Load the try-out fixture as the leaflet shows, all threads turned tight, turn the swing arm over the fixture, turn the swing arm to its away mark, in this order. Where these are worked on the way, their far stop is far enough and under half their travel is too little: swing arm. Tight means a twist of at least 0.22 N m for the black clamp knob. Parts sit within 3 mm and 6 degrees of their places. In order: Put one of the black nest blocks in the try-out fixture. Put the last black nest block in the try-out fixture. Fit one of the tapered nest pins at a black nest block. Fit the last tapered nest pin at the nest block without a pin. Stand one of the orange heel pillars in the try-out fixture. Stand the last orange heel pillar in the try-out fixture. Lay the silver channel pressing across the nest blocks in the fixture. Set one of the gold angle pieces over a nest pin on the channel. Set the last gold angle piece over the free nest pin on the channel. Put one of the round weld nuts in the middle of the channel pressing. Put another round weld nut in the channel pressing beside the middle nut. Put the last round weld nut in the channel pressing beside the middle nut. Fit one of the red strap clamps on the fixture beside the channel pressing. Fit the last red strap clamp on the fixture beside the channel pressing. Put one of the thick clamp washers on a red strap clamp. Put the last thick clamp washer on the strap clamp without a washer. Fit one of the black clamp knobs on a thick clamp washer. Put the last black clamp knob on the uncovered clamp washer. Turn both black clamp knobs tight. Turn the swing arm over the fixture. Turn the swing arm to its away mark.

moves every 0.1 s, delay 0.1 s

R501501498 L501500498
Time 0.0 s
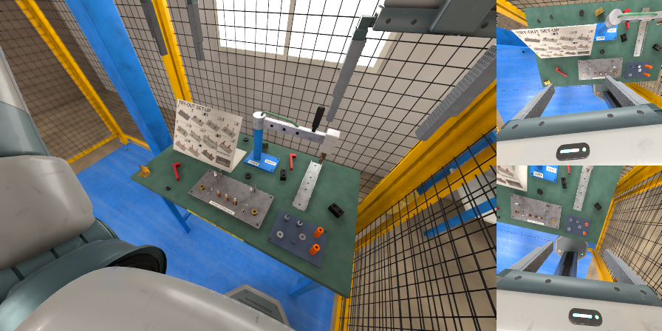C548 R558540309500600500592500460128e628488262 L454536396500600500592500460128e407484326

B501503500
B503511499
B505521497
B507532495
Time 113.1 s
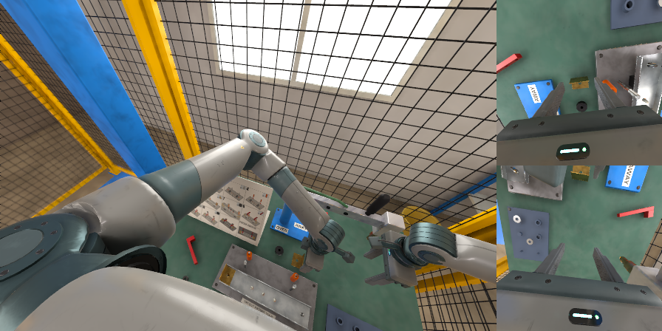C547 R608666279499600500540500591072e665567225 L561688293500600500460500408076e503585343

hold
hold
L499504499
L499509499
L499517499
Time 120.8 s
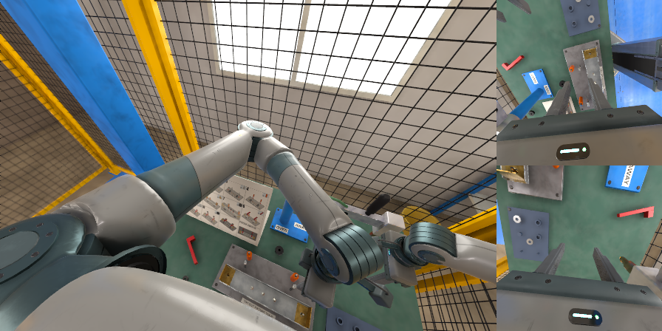C547 R608666279499600500540500591072e665567225 L541637274499600503448502414044e500573348

L465489566502510502500
L464491566503510502500
L464492566503510502500
L464492566503511502500
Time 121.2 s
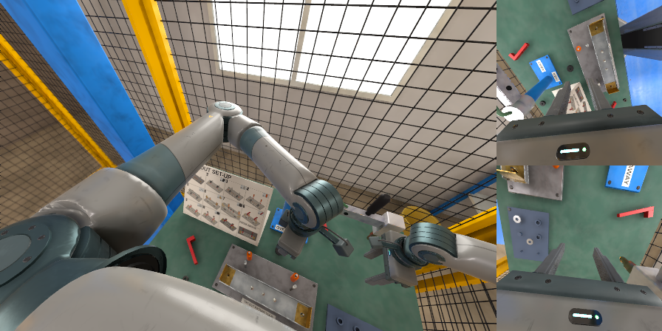C547 R608666279499600500540500591072e665567225 L531633295498600505439503421044e477566359

L465492566503511502500
L465492566503510502500
L465492566503510502500
L464492566502510502500
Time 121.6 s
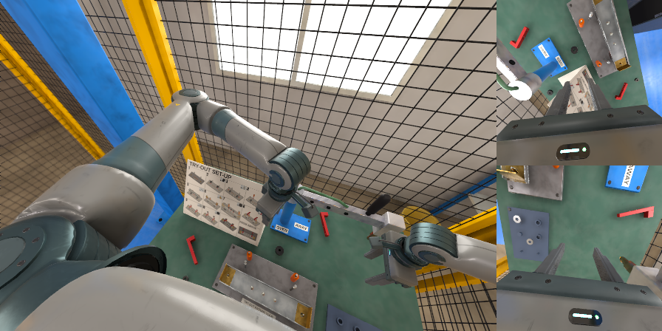C547 R608666279499600500540500591072e665567225 L521630316496600508430504429044e453560363

L464492567502511502500
L464492567503511502500
L464492567503511502500
L464492566503510502500
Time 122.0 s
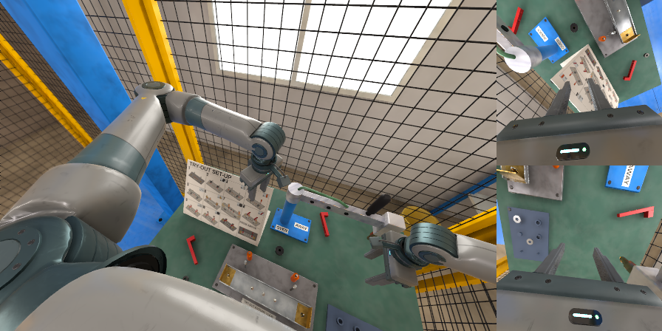C548 R608666279499600500540500591072e665567225 L510628338495599511422503437044e432555361

L465492566503510502500
L465492566503510502500
L465492567503511502500
L465495567503511503500e467492489
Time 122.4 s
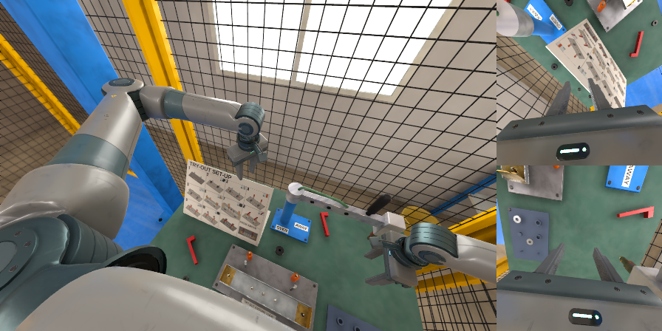C547 R608666279499600500540500591072e665567225 L500625359495599514416503447044e417553358

L465499566503511503500e473493490
L465508564503510503500
L466518562502510503500
L469531557502509502500
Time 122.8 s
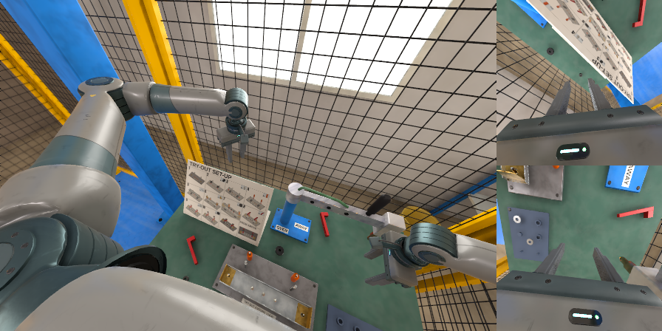C547 R608666279499600500540500591072e665567225 L489625380494598516410501457044e409552355

L473544550502507502500
L478556541
L483564532
L488570522e508530501
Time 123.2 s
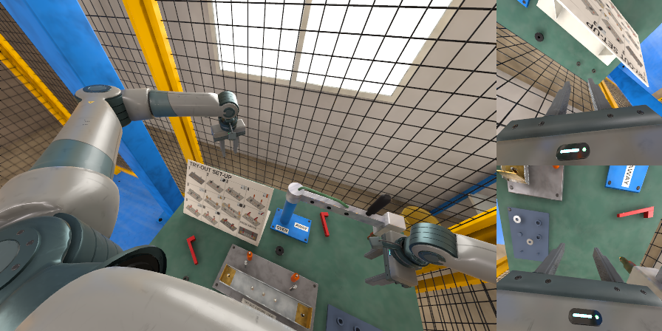C548 R608666279499600500540500591072e665567225 L481638396493598517407500463044e408559354

L492573514e510531501
L496574508e513532501
L498576503e516535501
L499575501e517536500
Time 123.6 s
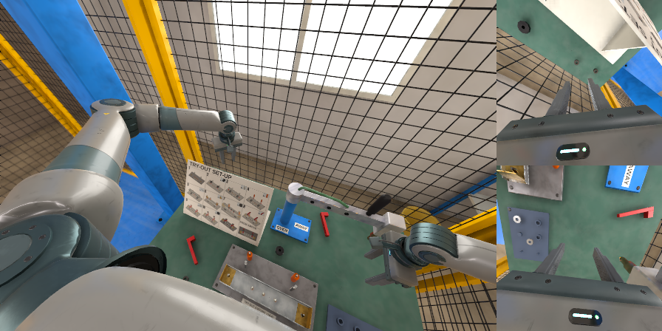C548 R608666279499600500540500591072e665567224 L478661401493598518407499464044e411569354

L500574499e518536499
L500567498
L501558497
L500545498
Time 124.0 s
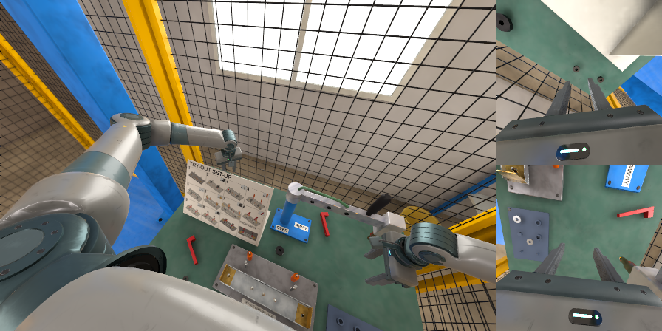C548 R608666279499600500540500591072e665567224 L478683402492598518407499464044e416580353

L501531498
L500519499
L500510499
hold
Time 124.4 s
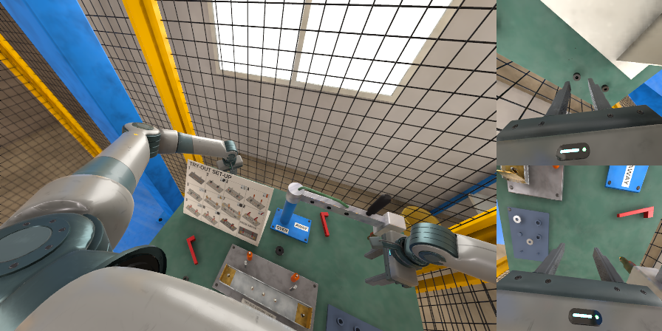C548 R608666279499600500540500591072e665567224 L478693401493598518407500464044e419585353

hold
hold
L500501499
hold
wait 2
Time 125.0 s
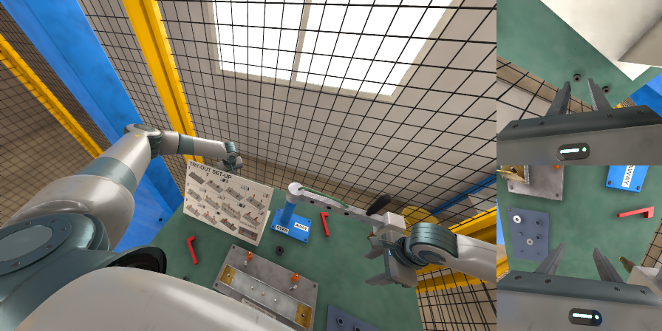C548 R608666279499600500540500591072e665567225 L478694401493598518407500464044e419585353

hold
L500501498
hold
hold
L500500499
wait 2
L501503501
L502507502
L502514503
L502520502
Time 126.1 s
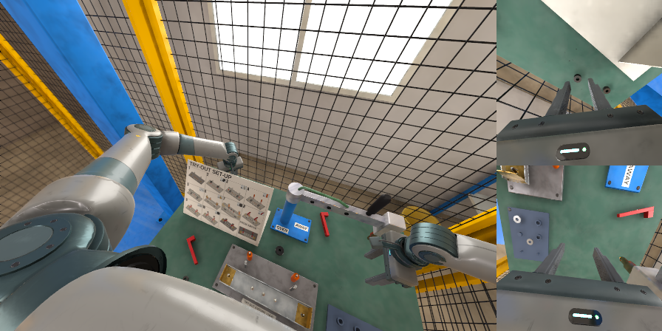C548 R608666279499600500540500591072e665567225 L479695402493598518407500464044e420586353

L500521501
L500518500
hold
hold
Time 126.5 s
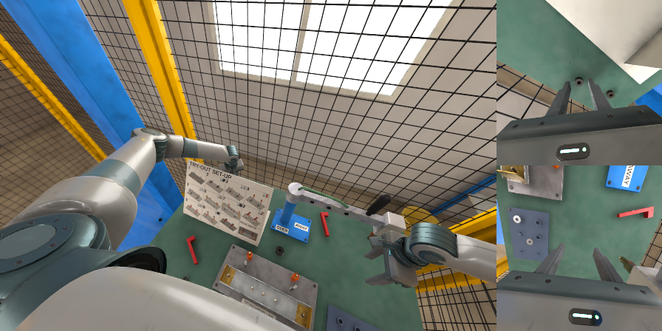C548 R608666279499600500540500591072e665567224 L479701402493598518407500464044e423589352

L499502499
hold
L500501499500500500460
L500501499500500500460
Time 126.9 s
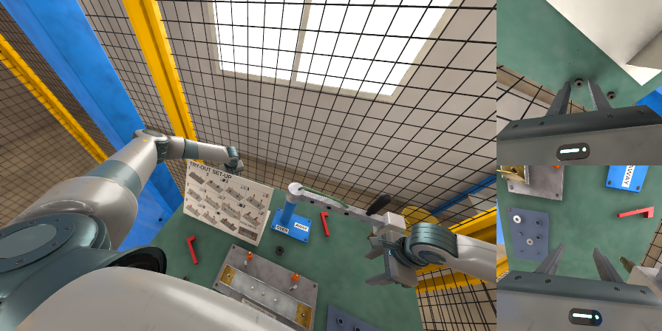C548 R608666279499600500540500591072e665567225 L479701402493598518407500464043e423590352

L499501499500500500471
hold
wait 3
L500493499
L500482499500498499500
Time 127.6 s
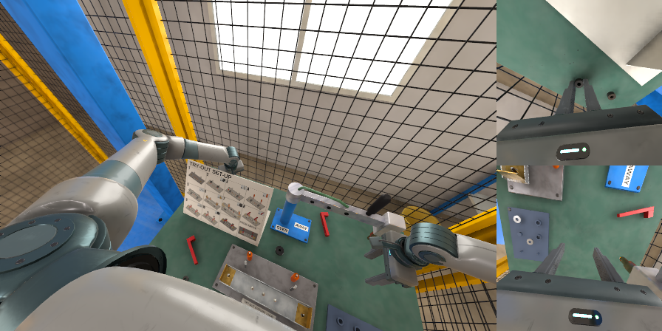C548 R608666279499600500540500591072e665567225 L479701402493598518407500464020e423590352

L500464500500493499500e490479504
L499447499499488498500e487471506
L500435498499484498500e485464506
L499429498498483498500e484463505
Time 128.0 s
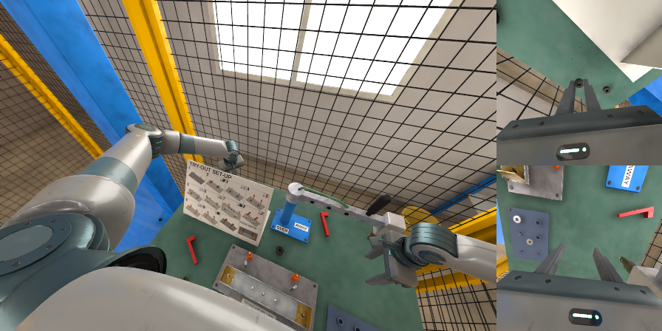C548 R608666279499600500540500591072e665567224 L479687402493598518411502454020e418582353

L500426498498482498500e487463505
L499425498498481498500e488464504
L500424497498481498500e489463503
L500424496498481498500
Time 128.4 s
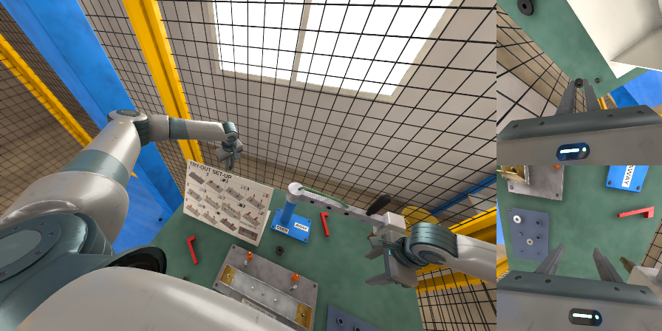C548 R608666279499600500540500591072e665567224 L479664402492599515422503438020e413571354

L500424493497481499500
L502425489498481499500
L504427481498480499500
L507431473498481499500
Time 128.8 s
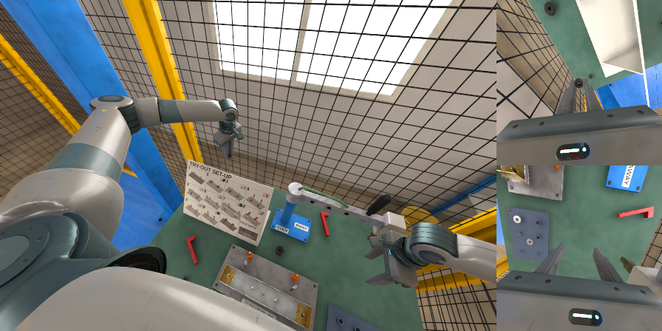C548 R608666279499600500540500591072e665567224 L480640399491599511436503423020e410560355

L510442460498481499500e499472501
L513455448498481499500
L517474437498480500500
L519492431498480500500
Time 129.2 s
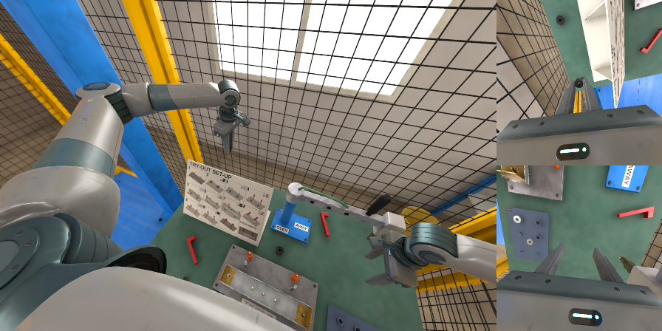C548 R608666279499600500540500591072e665567225 L484624386491599508454503411020e409553354

L519508428497481500500
L519520429497481500500
L519527429498481500500
L519531429498481500500e521518507
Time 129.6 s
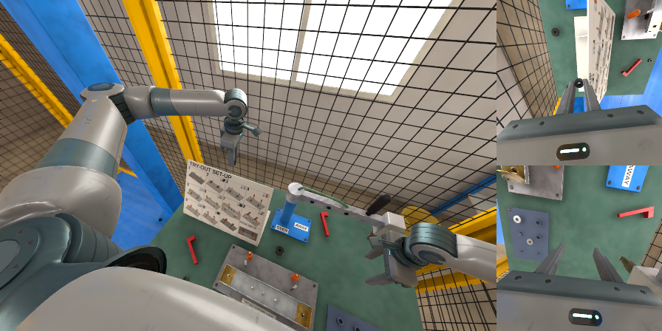C548 R608666279499600500540500591072e665567225 L490628364489599504474501404020e412557356

L519531430498481500500e526518508
L518531430498481500500
L518531430498480500500
L518530430498480500500
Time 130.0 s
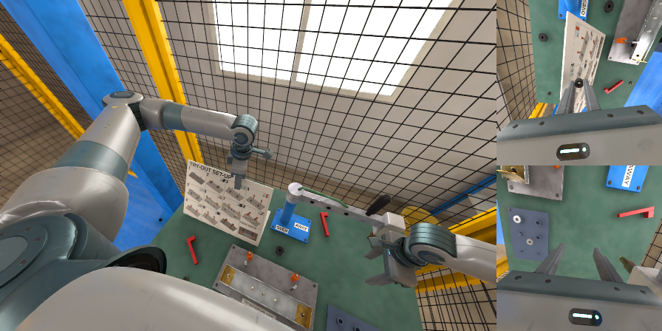C547 R608666279499600500540500591072e665567225 L496637342488599501494500400020e421563358

L519530431498481501500
L518531431498481501500
L518531431499481501500
L518531430499481501500
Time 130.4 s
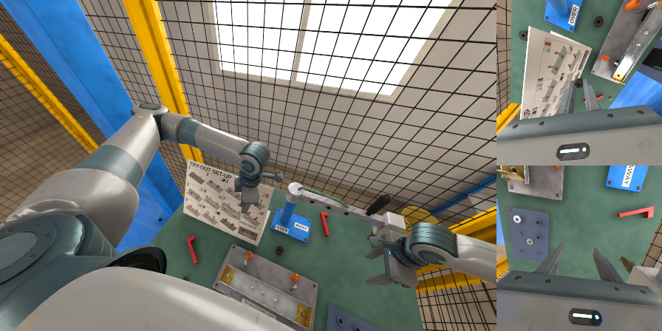C547 R608666279499600500540500591072e665567225 L501647321487599497515499401020e434574359

L518530431499481501500
L518530431499481501500
L518531431499480502500
L518532431499481502500
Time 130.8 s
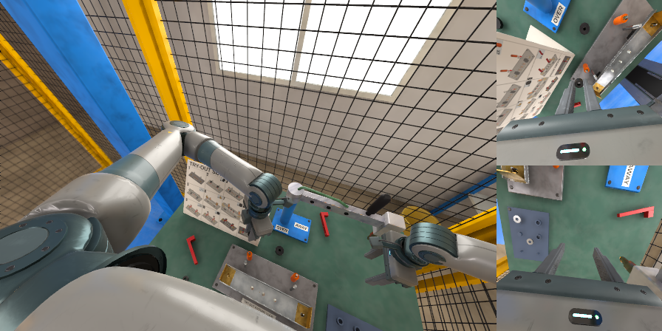C547 R608666279499600500540500591072e665567225 L507656299486599494535499407020e451589357

L517533432499481502500e549549476
L517535434499481502500
L516537437499481502500
L514539442499482502500
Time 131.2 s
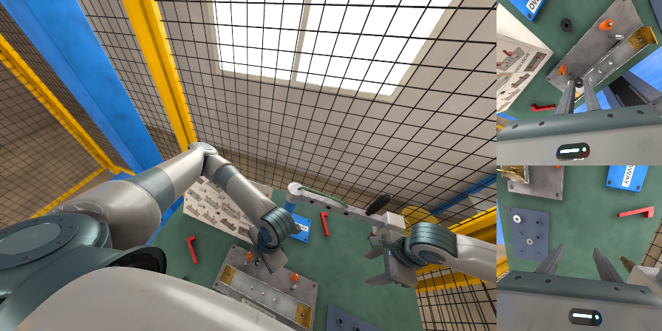C547 R608666279499600500540500591072e665567225 L513667279485598490554500416020e466606348

L512539453499484501500
L508536464500487501500
L505529477500490500500
L502522487500494500500
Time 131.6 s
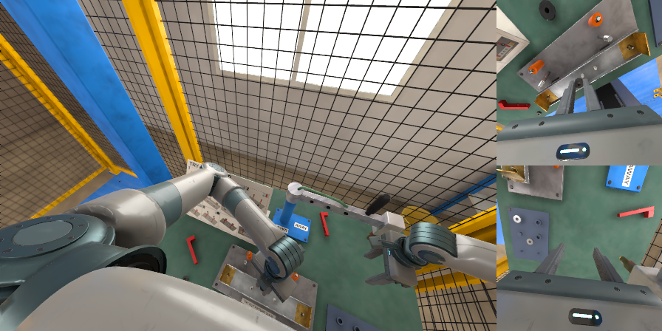C547 R608666279499600500540500591072e665567225 L516679266485598487567501425020e471618338

L500513494
L500508497500498500500
hold
L499502499
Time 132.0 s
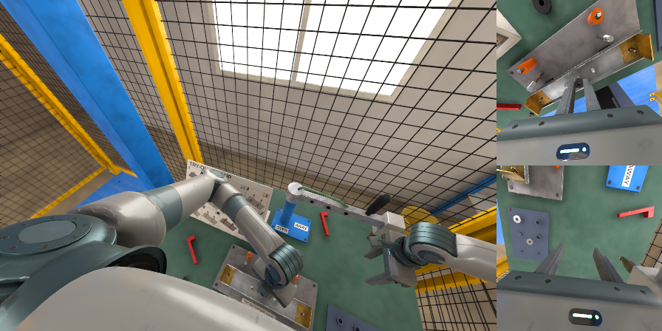C547 R608666279499600500540500591072e665567225 L517682264485598487569501428020e470621336

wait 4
L498501500
hold
hold
L498504500
L498508500
L497511500
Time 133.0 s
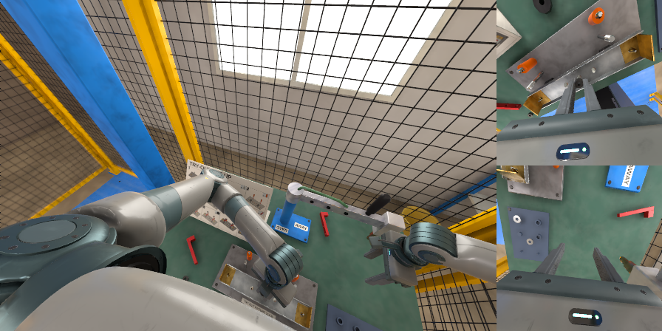C547 R608666279499600500540500591072e665567225 L516682265485598487569501428020e469621336

L498513500
L498514500500500499500
L498514499
L498512499
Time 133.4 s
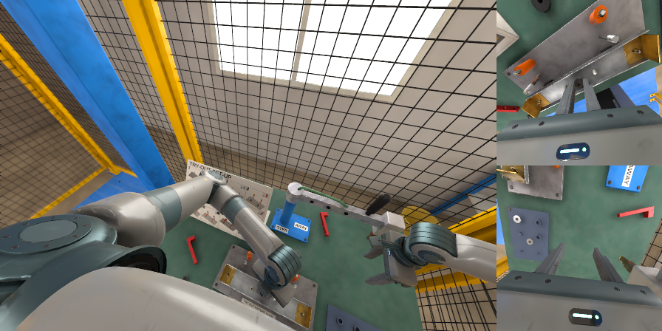C547 R608666279499600500540500591072e665567225 L516686265486598486569500428020e468622335

L498510500
hold
hold
hold
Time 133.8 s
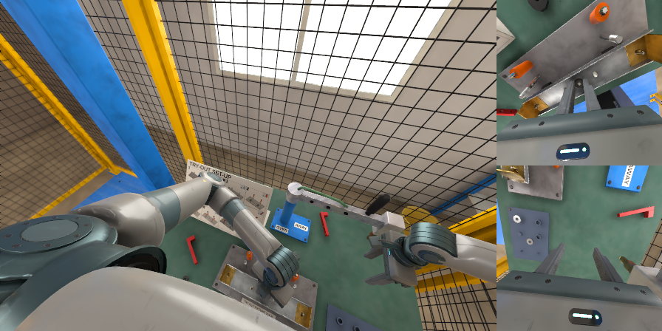C547 R608666280499600500540500591072e665567225 L516688265486598486569500428020e467623335

L498502500500500500512
hold
hold
hold
L499496499
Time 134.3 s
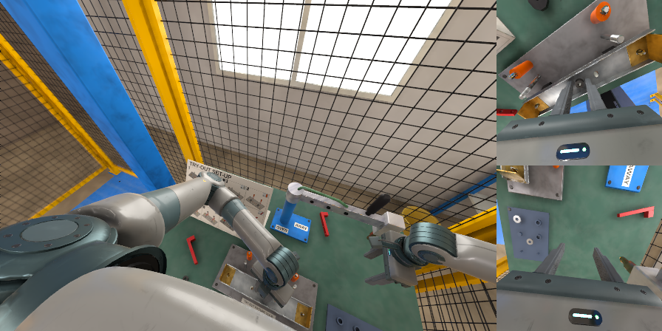C547 R608666279499600500540500591072e665567225 L516689265486598486569500428032e467623335

L500489499
L497477505500502500500
L493463515500505500500e503474521
L486455529500508499500e494461531
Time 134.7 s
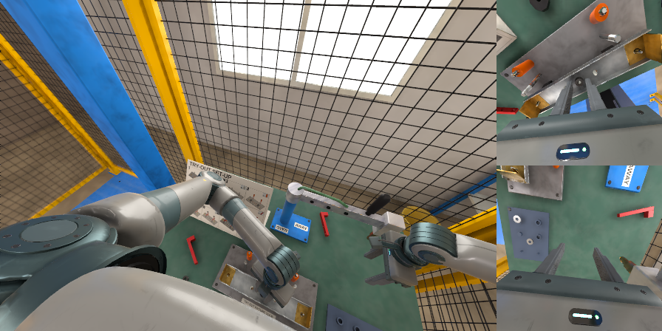C547 R608666279499600500540500591072e665567225 L516684265486598486568500427032e468620337

L480454542500509499500
L475458551500510499512
L472462556501511500500
L471466559501511500500
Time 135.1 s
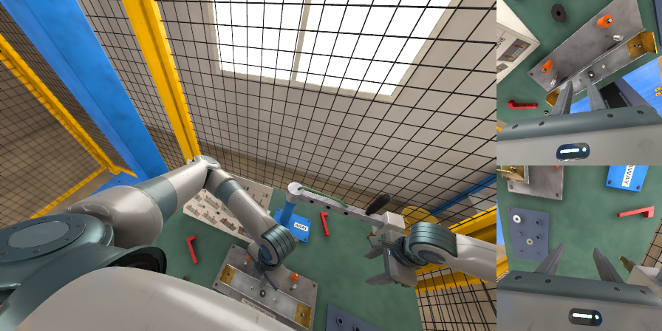C547 R608666279499600500540500591072e665567225 L510670278486598488561499421044e459606349

L471468561501511500500
L471470562500511500500
L471471563500511500500
L470472563500511499500
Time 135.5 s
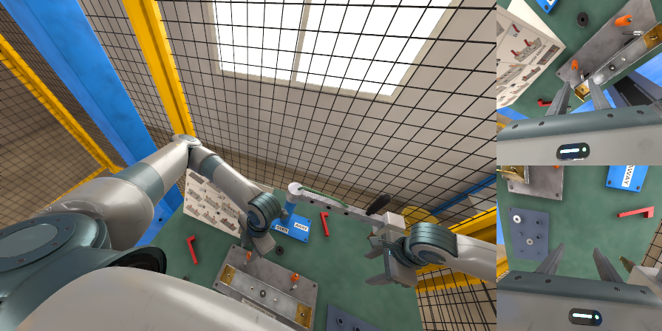C547 R608666279499600500540500591072e665567225 L502660298485598490551499414044e442590356

L470472564501511499500
L470472564501511500500
L470472564501511500500
L470472563501511500500
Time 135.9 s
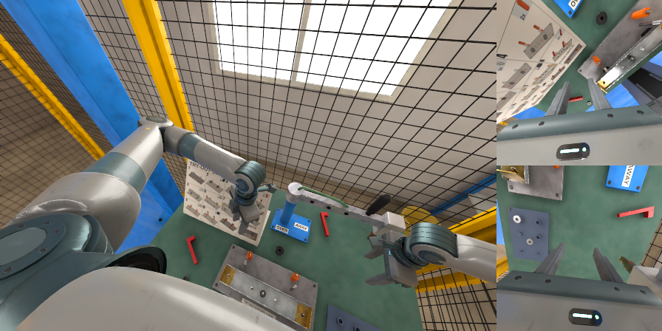C547 R608666279499600500540500591072e665567225 L493651318485599492540499408044e424576357

L471472563501511500500
L470472563501511500500
L470472563501511500500
L470472563501511500500e469469490
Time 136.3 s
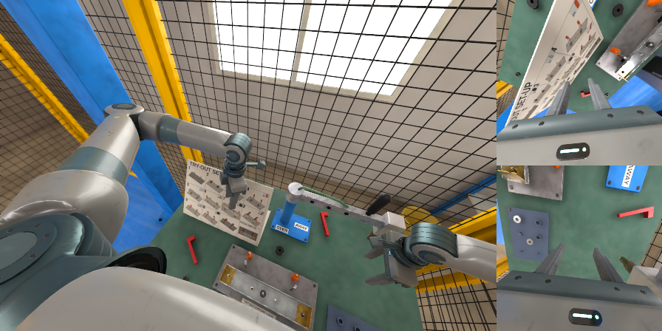C547 R608666279499600500540500591072e665567225 L484642338484599494529499404044e410566354

L471472563501511500500e472474490
L471472563501511500500e478477491
L471472563501511500500e482479492
L470472564501511501500
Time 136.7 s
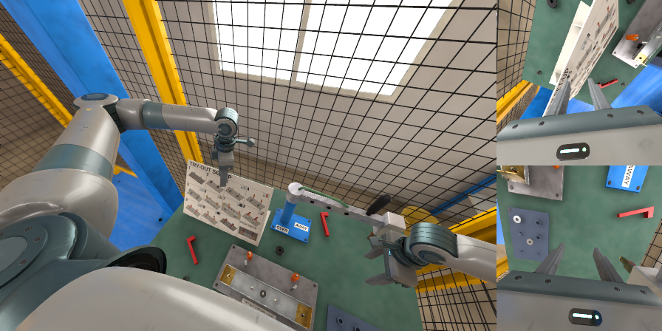C547 R608666279499600500540500591072e665567225 L476633358484599496517499401044e401558351

L470472564501511501500
L470476564501511501500
L470482565501511500500
L470495564501511500500
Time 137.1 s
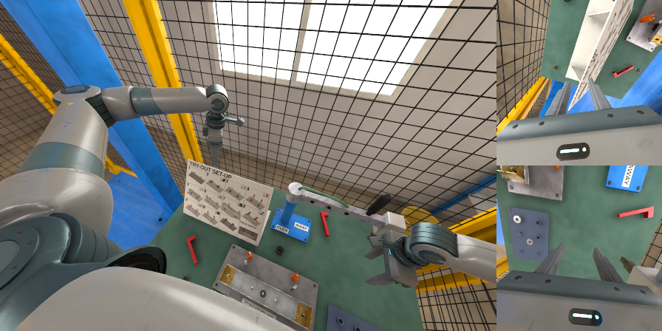C548 R608666279499600500540500591072e665567225 L467624379483599498505499400044e398553349

L471512563501511501500
L474531556502511501500
L478548546502511501500e510515505
L484561534502511501500
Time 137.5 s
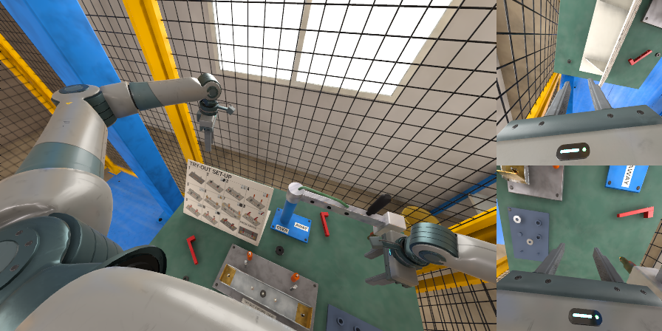C548 R608666279499600500540500591072e666567225 L458628399483599500493499400044e400556350

L489569523502512501500
L493574514502512501500
L496576508502511501500
L498577504501511501500
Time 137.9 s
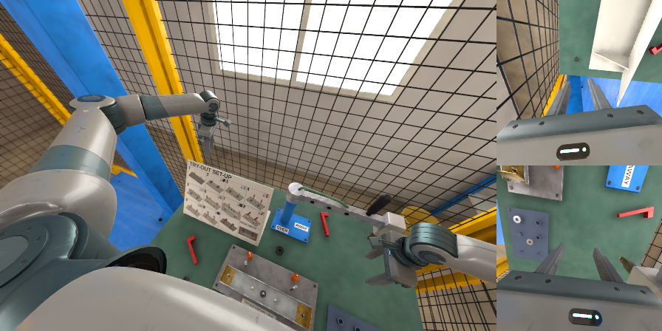C548 R608666279499600500540500591072e665567224 L455648406483598503481499402044e403565351

L499578501501511501500e518534503
L500577499501511501500e517533501
L501574498501511500500e519534501
L501567498501510501500e519532500
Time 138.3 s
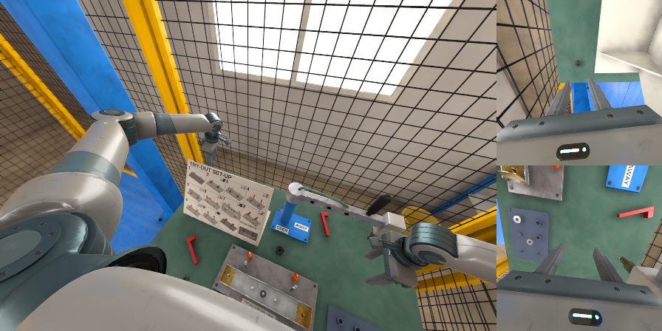C548 R608666279499600500540500591072e665567224 L454672408482598505470499405044e408575351

L501558498501509500500e518528500
L500546499501507500500
L500532498501505500500
L500520499
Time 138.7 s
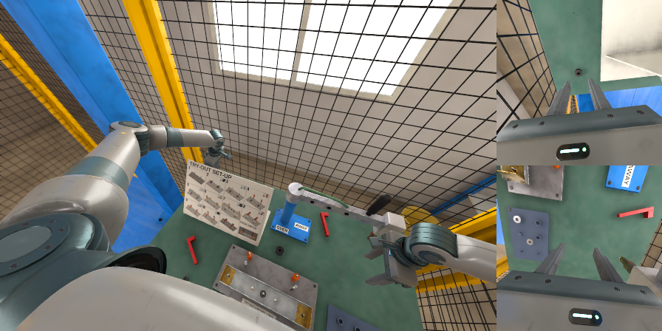C548 R608666279499600500540500591072e665567224 L454690408482598507461499408044e413583351

hold
L500505499
hold
hold
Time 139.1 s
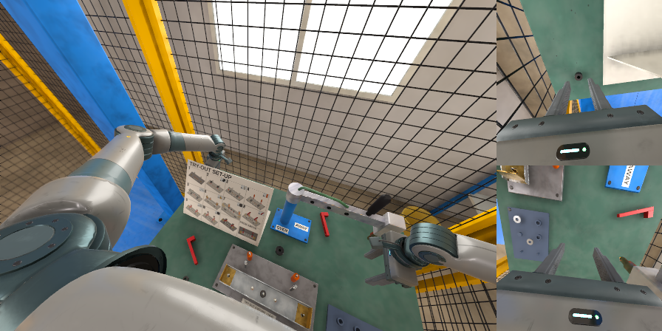C548 R608666279499600500540500591072e665567224 L454693408482598508460500409044e413585351

hold
hold
hold
L500500499
hold
L501500499
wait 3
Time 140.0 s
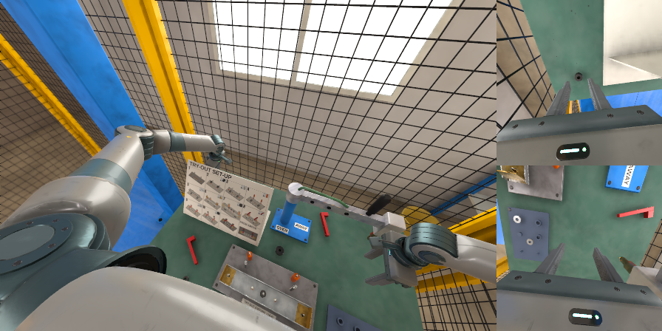C548 R608666279499600500540500591072e665567225 L455694407482598508460500408044e414585351

L500503498
L500507498
L500515498
L500520499
L500521499
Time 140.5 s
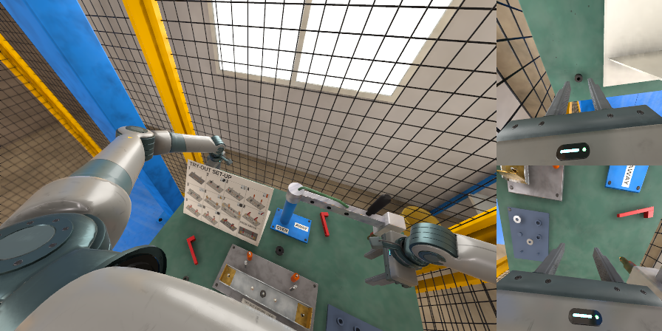C548 R608666279499600500540500591072e665567225 L455696407482598508460500408044e415587351

L501517500
L500511499
hold
hold
